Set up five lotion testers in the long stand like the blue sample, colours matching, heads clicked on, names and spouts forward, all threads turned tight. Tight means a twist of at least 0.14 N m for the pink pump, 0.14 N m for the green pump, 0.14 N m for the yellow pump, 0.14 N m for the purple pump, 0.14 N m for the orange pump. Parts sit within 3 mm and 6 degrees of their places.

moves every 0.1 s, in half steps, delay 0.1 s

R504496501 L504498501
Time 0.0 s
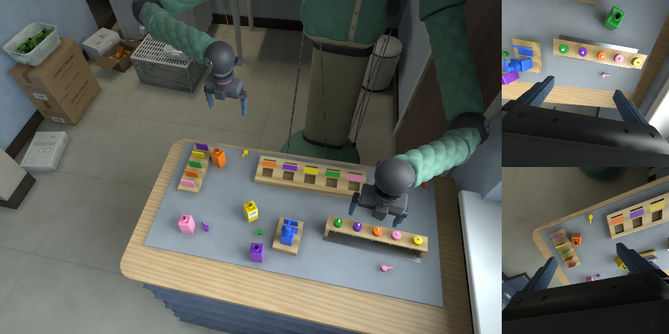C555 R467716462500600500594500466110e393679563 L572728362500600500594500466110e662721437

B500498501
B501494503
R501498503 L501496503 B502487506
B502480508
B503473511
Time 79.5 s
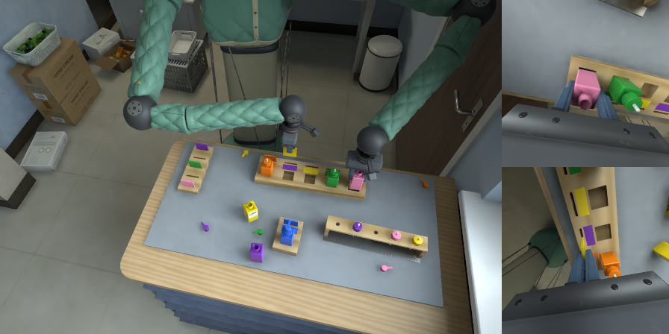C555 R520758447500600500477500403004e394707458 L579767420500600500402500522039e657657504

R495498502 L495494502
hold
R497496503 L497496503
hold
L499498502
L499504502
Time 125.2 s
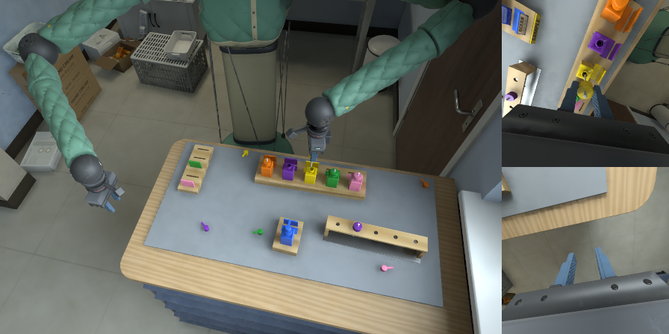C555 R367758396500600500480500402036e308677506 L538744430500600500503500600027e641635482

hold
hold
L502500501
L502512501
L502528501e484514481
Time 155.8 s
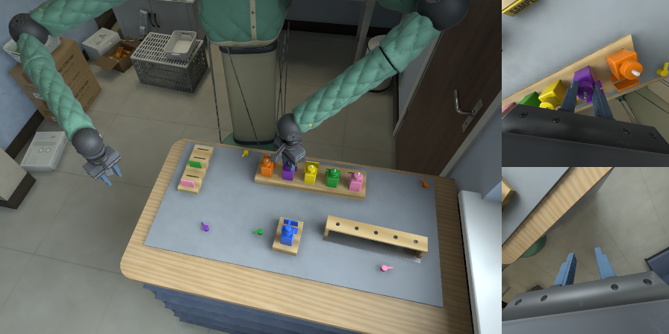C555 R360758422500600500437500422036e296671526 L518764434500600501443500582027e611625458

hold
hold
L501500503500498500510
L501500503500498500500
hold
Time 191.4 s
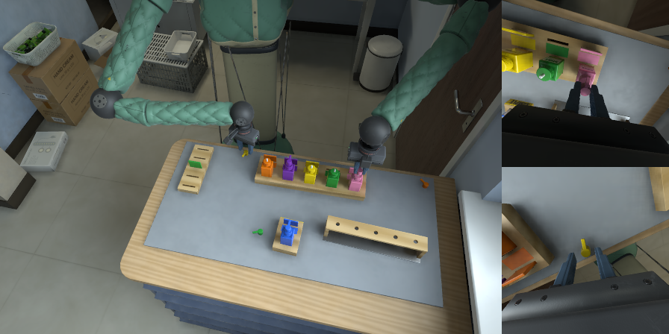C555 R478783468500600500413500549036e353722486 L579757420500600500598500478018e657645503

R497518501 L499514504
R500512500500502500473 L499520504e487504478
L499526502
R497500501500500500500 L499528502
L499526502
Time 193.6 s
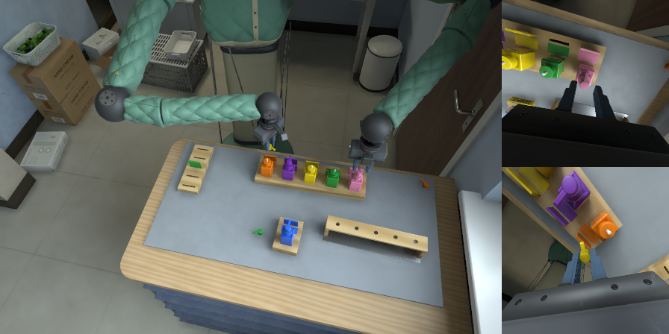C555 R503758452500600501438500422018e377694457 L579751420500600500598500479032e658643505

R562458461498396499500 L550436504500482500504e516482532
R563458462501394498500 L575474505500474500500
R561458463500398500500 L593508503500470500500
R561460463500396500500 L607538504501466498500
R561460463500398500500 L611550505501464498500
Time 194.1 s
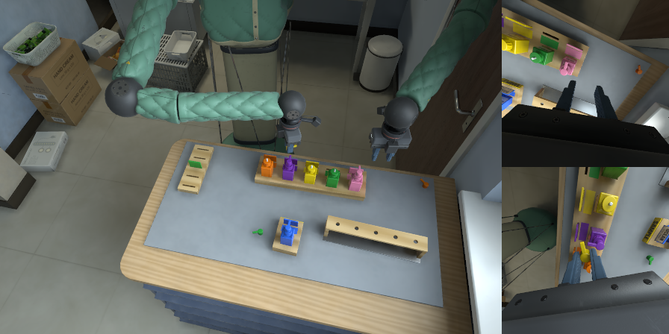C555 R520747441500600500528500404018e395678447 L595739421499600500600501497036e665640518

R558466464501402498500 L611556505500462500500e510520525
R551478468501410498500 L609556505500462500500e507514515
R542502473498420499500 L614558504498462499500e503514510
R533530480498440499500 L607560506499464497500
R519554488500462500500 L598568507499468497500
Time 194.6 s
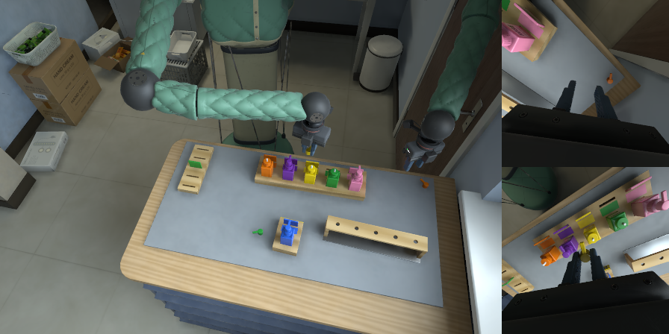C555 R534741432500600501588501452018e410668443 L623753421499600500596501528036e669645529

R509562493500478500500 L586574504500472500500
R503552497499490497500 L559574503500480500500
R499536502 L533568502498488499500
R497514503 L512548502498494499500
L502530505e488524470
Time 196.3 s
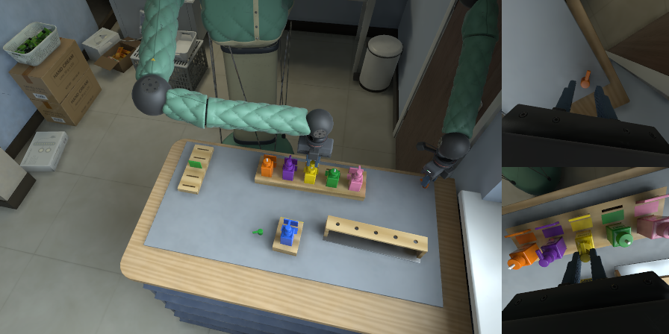C555 R538756429500600500597500477018e414675444 L646781422499600500585501552036e668653526

R497510503 L497522503
R497514503 L499516504
R497520503 L499508502501500498473
R497524503 L497502501
R497528503
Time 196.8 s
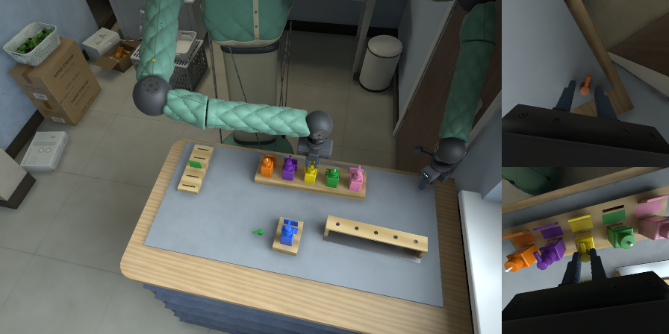C555 R538758430501600500597499477018e415676444 L646786422500600500585500552036e667655523

R497528503 L499498502
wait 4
R497514503
R497508503 L499496502
R497504503 L499482502
R497500503500500500514 L497460503
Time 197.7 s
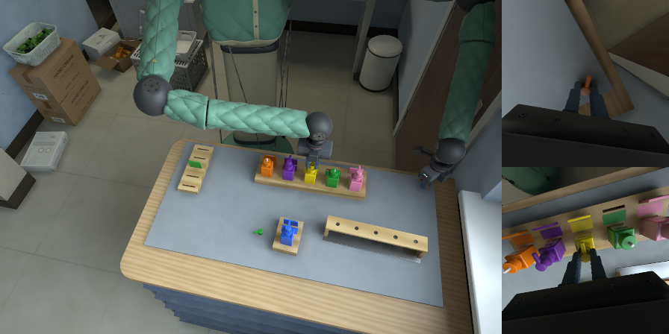C555 R538759429500600500597500477018e415677444 L646786422500600500585500552018e666655522

R497498503 L488428504500502500500
L478404507500504500500
L457396512500506500500e507476515
R498492506 L434400511500508500500e504478508
R497480503 L410420511500512500500e497484486
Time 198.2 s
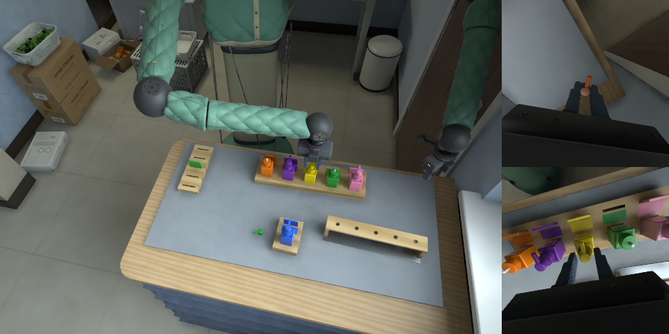C555 R538759429500600500597500477032e414677444 L641768423500600500587500550018e670650531

R496462500 L393446513502516501500
R489434496 L382464513502518501500
R478412492 L379476516500516500500
R452408484 L378478518499516502500e480498445
R425414478499500502540 L376476518499518502500e476494438
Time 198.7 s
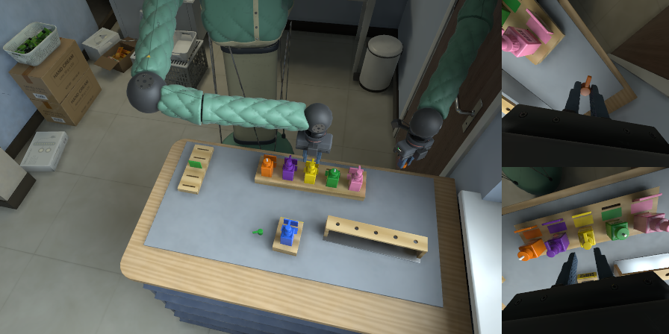C555 R536747428500600500597500477032e411670443 L614755426501600500593500538018e669647528

R401436469500500500540 L374474517500518500500e474492433
R390458463500500500540 L376476518500518500500e469498429
R383470458502500501540 L379478516502518501500e466498425
R383474458502500501534 L381478515502516501500e461496421
R383478458 L380478517500516500500e457496420
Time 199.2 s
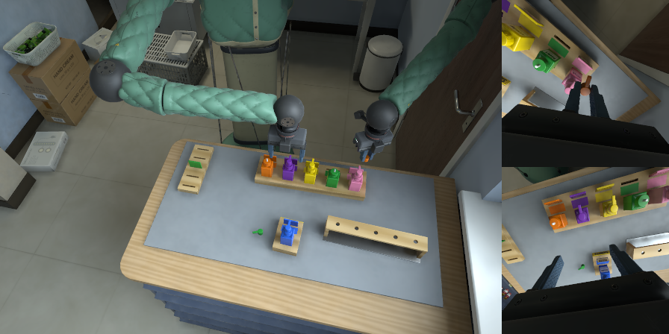C555 R514732421500600500597500477086e387660445 L584749429500600500597500523018e663645514

R386478462 L380478517500518500500e451494415
R382478460 L378476518499518502500e445496413
R382476460 L377476516499518502500e439496411
R381476460 L374476517500518500500e431498406
R381474460 L374476517500518500500e424496407
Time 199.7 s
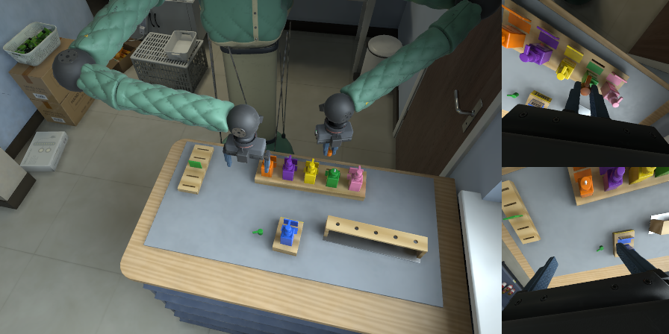C555 R480726408500600501597500477110e362655453 L549744433500600500600500506018e651643493

R381478460 L376478518500516500500e419496408
R381480460 L378480518500516500500e417502413
R383470458 L381482515500518500500e412500416
R386482464 L389504518502516501500e408512421
R385480459 L403520513499514502500e415520432
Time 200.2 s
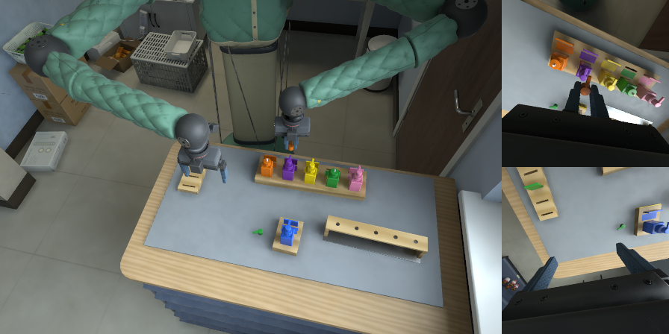C555 R448721396500600501597500477110e342651465 L516739437501600500599499490018e630642471

R386498462 L425546512499512502500e425534444
R407522469 L456560509
R428542475 L479560505500502500500
R456556486 L495548502
R481560493 L501530503
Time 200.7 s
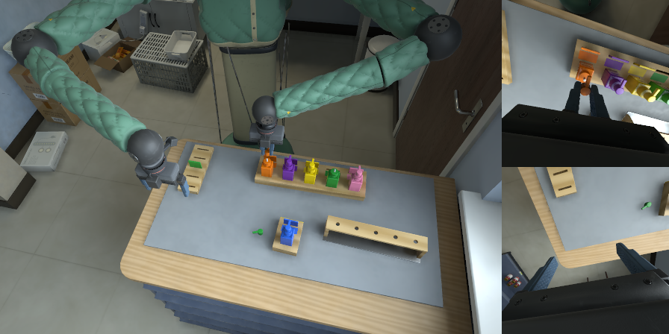C555 R421724386501600501597500477110e331652474 L499751439500600500598500482018e615649459

R496550500 L504514501
R499530502
R501514503
hold
hold
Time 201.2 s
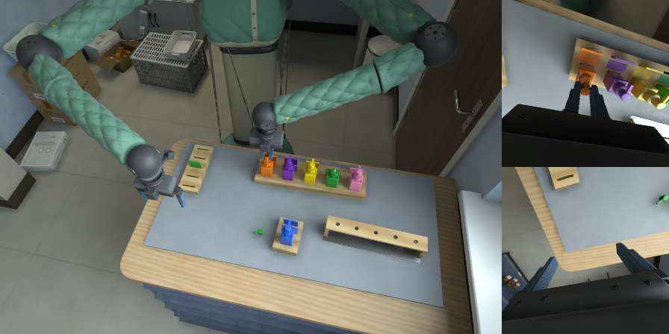C555 R418735385500600501597500477110e330657475 L499755439500600500598500481018e614652458

L501498503
hold
R503496503 L503498503
R506496502 L505500504
R506496502e515502489
Re516498487
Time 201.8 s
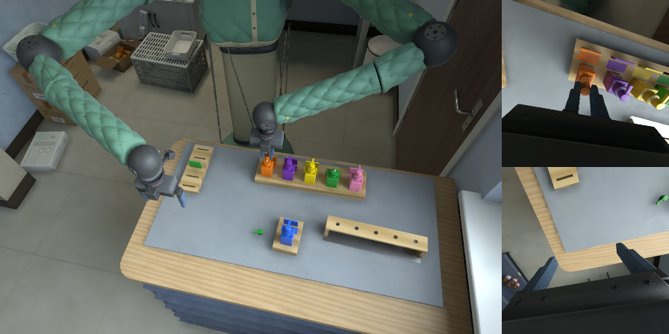C555 R419735385500600501597500477110e330657474 L499756439500600500598500481018e614652458

hold
hold
hold
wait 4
L499500502
L499504502500502500500
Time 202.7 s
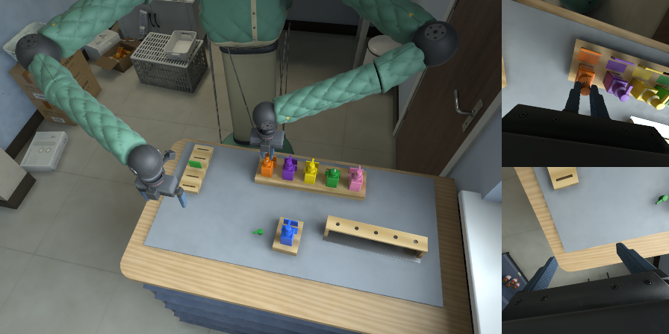C555 R419735385500600501597500477110e331656474 L499756439500600500598500481018e614652458

L499508502
L501512503
L501514503
L501520503
L501526503
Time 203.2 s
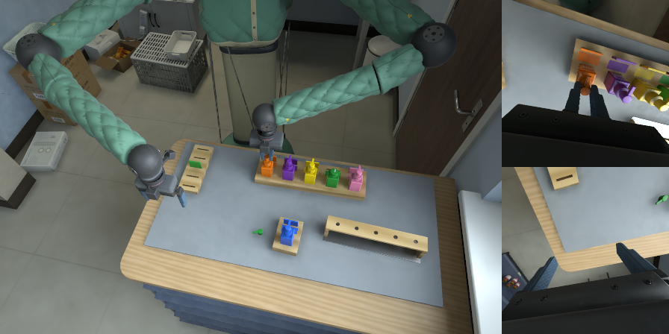C555 R419735385500600501597500477110e331656474 L499757439500600500598500481018e613653458

L501530503e489516494
hold
hold
L503520503
R501496503
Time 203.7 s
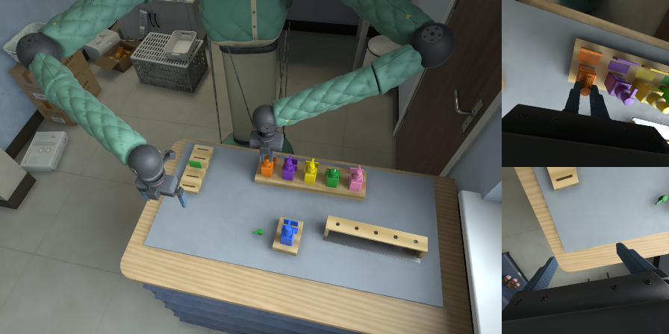C555 R419735385500600501597500477110e331656474 L499759439500600500598500480018e613653458

hold
L503514503
L503508503
L503502503
L501498503500500500514
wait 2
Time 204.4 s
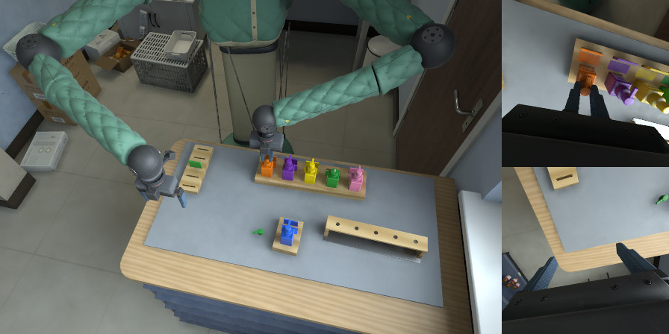C555 R419735385500600501597500477110e331656474 L499759439500600500598500480022e613653458

L502496505
L503492503
L501478503
L499460502
L492434504500506500500e495470496
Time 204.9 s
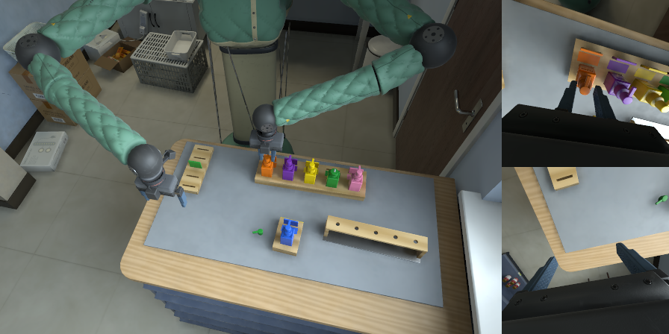C555 R419735385500600501597500477110e331656474 L499758439500600500598500480032e613653458

Re516506487 L481416506500512500500e488456491
L459422508500526500500e469460480
L437446515500542500492e446478467
Re512512492 L411476516500558500500e413490453
L388500520500572500500e389500443
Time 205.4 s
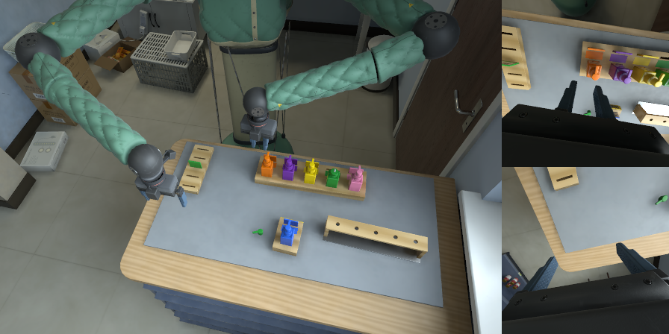C555 R419735385500600501597500477110e331655474 L491740440500600500593500463032e608643455

L376518522500580500500e375520445
L375514519500580500500e369516451
L373522525500584500500e365522456
L376522524499584502500e363524466
Re515512489 L382526524499578502500e373528474
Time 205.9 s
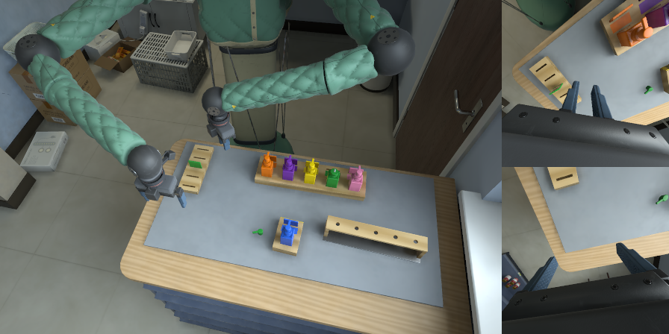C555 R419735385500600501597500477110e331656474 L458744445501600500544500410024e575644441

L389534523499574502500e379534482
L410552518499562502500e395546490
L433572513500548500500e416556496
L461576507499528502500
L481572506499514502500
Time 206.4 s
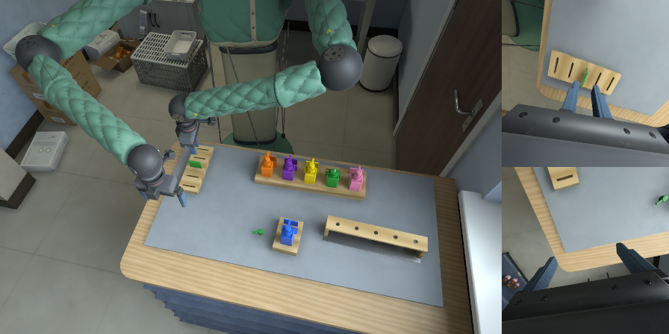C555 R419735385500600501597500477110e331657474 L431756450501600500485501401024e546652437

L495556502
L499532502
L501514503
hold
hold
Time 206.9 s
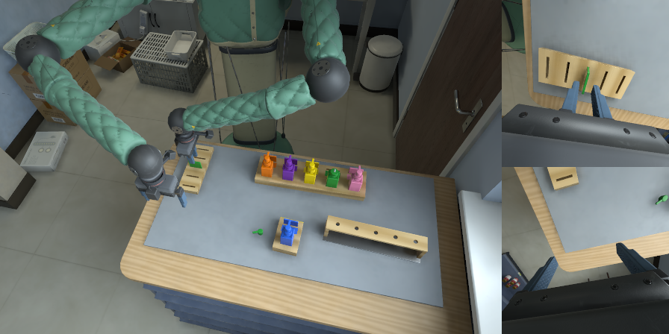C555 R419735385500600501597500477110e331656474 L428770450500600500478500402024e542661437

hold
L504510501500502500500
L504524501
L503532503e486524503
L502530501
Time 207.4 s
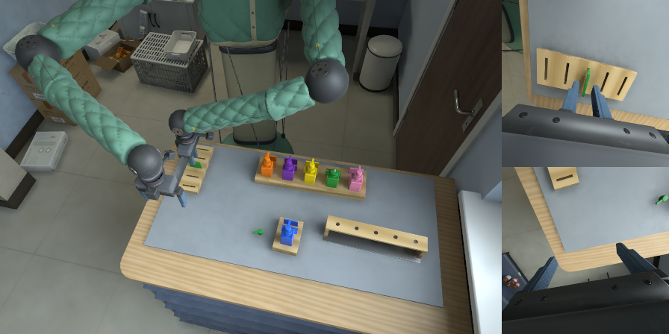C555 R419735385500600501597500477110e331657474 L428772450500600500477500403024e541663438

L502522501
L501512503500500500476
hold
hold
hold
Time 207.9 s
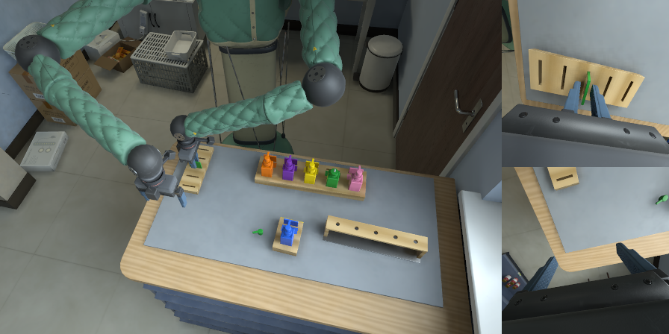C555 R419735385500600501597500477110e331657474 L428778450500600501478501403009e540666438

hold
L503498503
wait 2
L503480503
L503458503
L506428502
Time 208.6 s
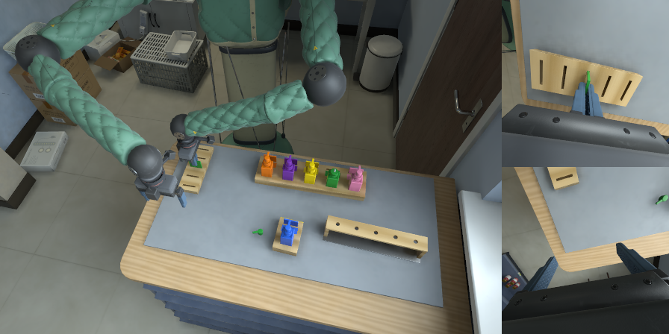C555 R419735385500600501597500477110e331657474 L428776450500600500478500403004e540665438

L510404502e517444494
L523388500
L539384498
L563398496
Re512510492 L586418494500500500500e586448509
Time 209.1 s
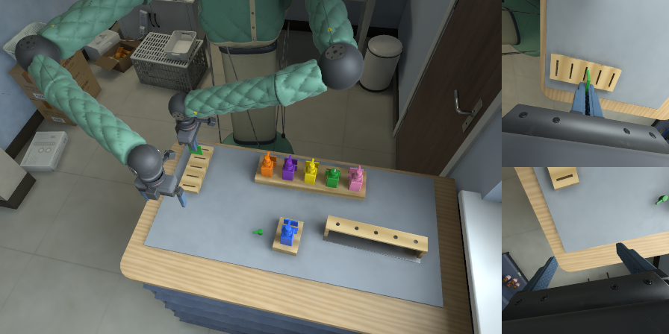C555 R419735385500600501597500477110e331657474 L432753450500600500478500403004e549649437

L607450493e601464514
L621470492e614478521
L624488493e618490527
L629492491e620488534
L625494491e611494540
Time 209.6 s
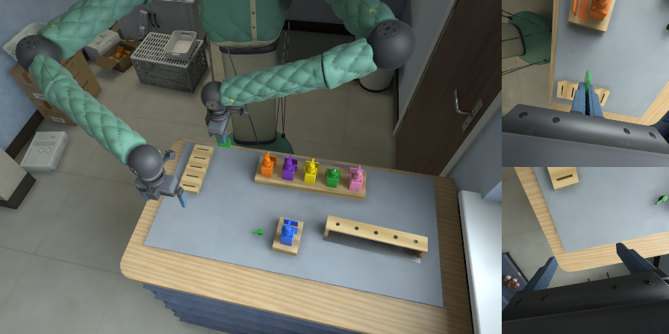C555 R419735385500600501597500477110e331657474 L463740447500600500477500403004e578638442

L629494491e617496548
L627494492e613494553
L628492490e612490559
L629494493e608498566
L626496494e604502571
